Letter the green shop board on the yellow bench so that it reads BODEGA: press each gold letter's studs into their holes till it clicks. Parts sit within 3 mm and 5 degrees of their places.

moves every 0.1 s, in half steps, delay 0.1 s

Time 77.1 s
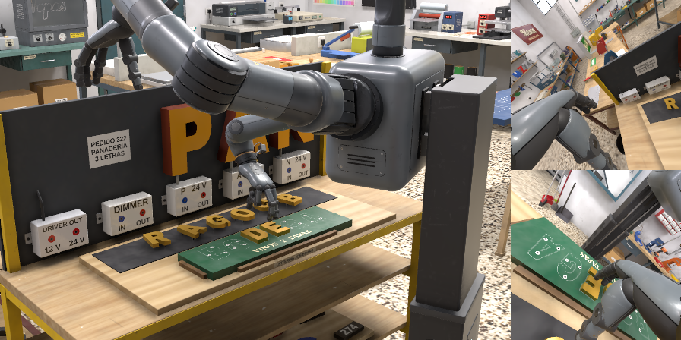C518 R503677702493600494554499416092t517492623i529601625m506601625r487540566e571598711 L430563588499600500589500454096t517513622i529394623m506393625r482393621e485546500

R490492520496574495500
R488492519496576495500e539490512
R488492519496576495500
R488494519498576496500
R488496519498578496500
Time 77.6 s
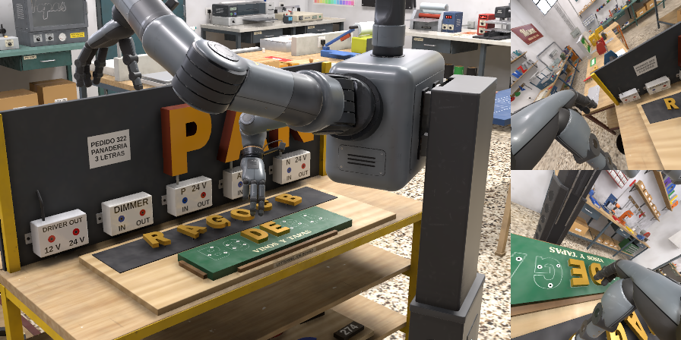C518 R499674707495600496487495401092t517492623i529601625m506601625r487540566e582596713 L430563588500600500589500454096t517513622i529394623m506393625r482393621e485546500

R487498517498578496500
R487498520498578496500e547478508
R488498519500576497500e545474507
R488498519500576497500e541470506
R488498516500576497500e531468506
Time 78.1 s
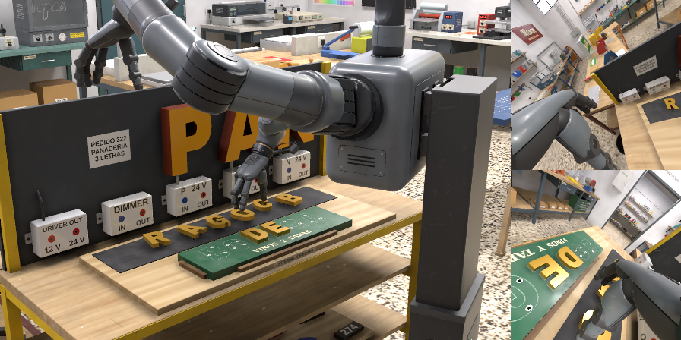C518 R496674712497600497425496434092t517492623i529601625m506601625r487540566e594591715 L430563588500600500589500454096t517513622i529394623m506393625r482393621e485546500

R488498516501572498500
R489498514501566498500e525502497
R487498513500566500500e533544483
R487498513500568500500e533568473
R488498516501572498500
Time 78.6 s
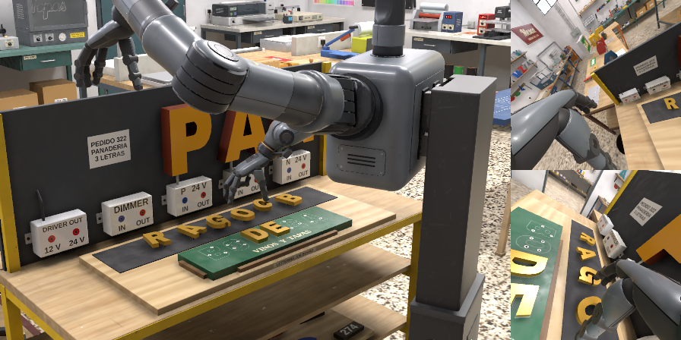C518 R493673717498600498400498493092t517492623i529601625m506601625r487540566e601595713 L430563588500600500589500454096t517513622i529394623m506393625r482393621e485546500

R487498517502574497500
R488498516504566498500
R489498514504556498500
R491500511503540500500
R495502506503524500500
